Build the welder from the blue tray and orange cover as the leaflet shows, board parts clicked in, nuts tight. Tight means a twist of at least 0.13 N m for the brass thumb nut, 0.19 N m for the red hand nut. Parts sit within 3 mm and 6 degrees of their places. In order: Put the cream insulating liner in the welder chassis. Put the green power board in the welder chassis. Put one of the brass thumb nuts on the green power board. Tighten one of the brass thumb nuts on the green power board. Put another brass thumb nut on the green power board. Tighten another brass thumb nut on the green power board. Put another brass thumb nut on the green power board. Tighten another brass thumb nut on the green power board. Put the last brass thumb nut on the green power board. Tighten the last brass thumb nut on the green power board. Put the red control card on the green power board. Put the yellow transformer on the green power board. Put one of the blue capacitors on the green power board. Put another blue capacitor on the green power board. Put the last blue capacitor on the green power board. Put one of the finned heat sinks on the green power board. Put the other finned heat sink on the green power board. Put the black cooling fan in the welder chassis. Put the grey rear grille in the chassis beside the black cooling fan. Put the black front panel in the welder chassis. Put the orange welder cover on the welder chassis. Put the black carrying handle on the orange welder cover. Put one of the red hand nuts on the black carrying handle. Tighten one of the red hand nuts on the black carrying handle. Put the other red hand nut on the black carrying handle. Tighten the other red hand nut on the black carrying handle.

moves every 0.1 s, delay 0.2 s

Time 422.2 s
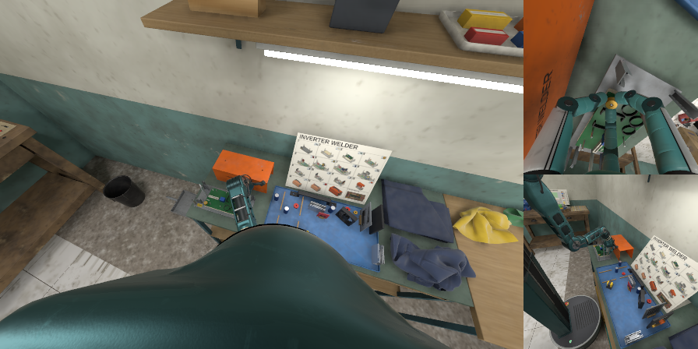C558 R474707345490599498467494406017t500484653i514508653m484509653e495646267

Rt500498500i503501500m501499499
R500500499501499499500t500497500i504502500m500500499
R500500499501494499500
R500500499500478500500i501501500m499500499
R501500500500465500500
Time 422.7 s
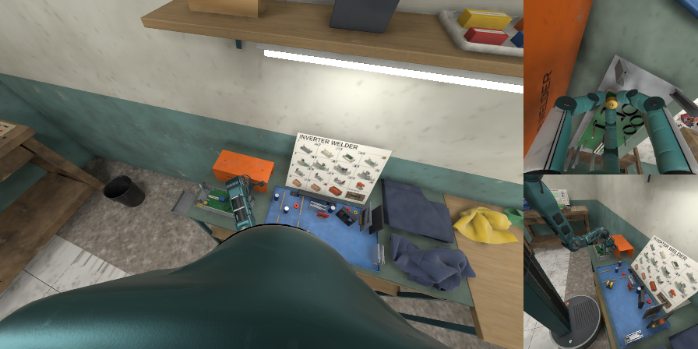C558 R474707345490600498467495406021t500481653i517510653m484509653e495646267

R502500500501474501500m499501500
R501500500502490501500
hold
hold
hold
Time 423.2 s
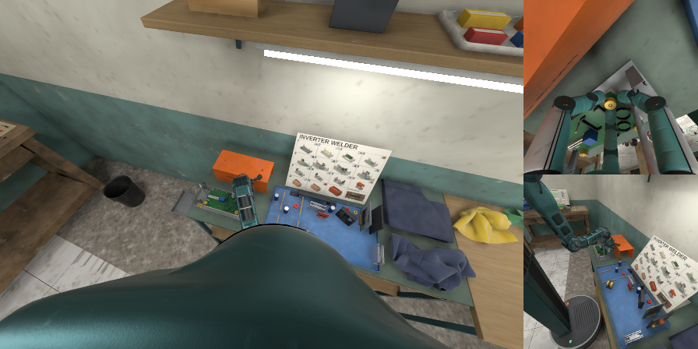C558 R474707345492600495503495400023t500480653i518510653m483510652e496646267

Rt500502499i498499499m501499500
R500499499500505500500t500505498i495497498m504498498
R500499498500520500500t500503500i498499500m501499500
R499500499500532500500t500502500i498499500m503498500
R499500499501523500500t500500501m502499501
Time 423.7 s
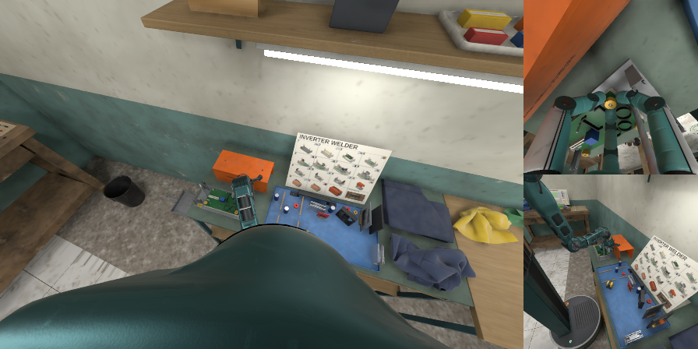C558 R474707345491599495496495400018t500483652i515509652m484509652e496646266

R499500499501505499500t500498500i501500500m501499500
R499500498501483499500t500497500i502501500m499500499
R500500499501468499500t500501500i499499500m501499499
R502500499501477500500t500505499i495497498m505497498
R502500499502495501500t500509497i491495496m510494496
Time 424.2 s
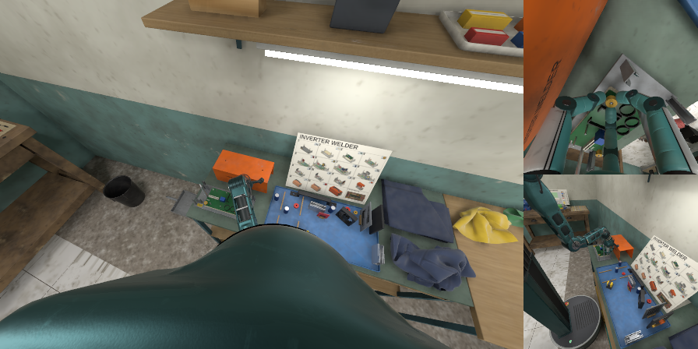C558 R474707345490599496482494402019t500482652i516509652m485509653e496646267

R501500499501518500500t500509496i489494494m513493494
R500500499500532500500t500507497i492496496m510494495
R500500499501523500500t500502499i498499499m503498498
R500500499502505499500t500498501i502501501m499500500
R500500499502483499500t500497500i502501500m498501500
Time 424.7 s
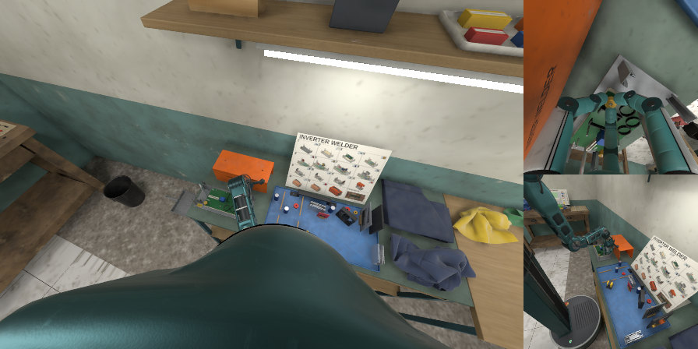C558 R474707344489599496473493404013t500486652i512507651m486508652e495646266

R500500500502468499500t500501500i499500500m502499499
R501500500502477500500t500506497i493496497m508496496
R501500499502496500500t500510496i488493495m513493494
R500500499501518500500i490494495
R500500499500531500500t500505498i495497498m507496497
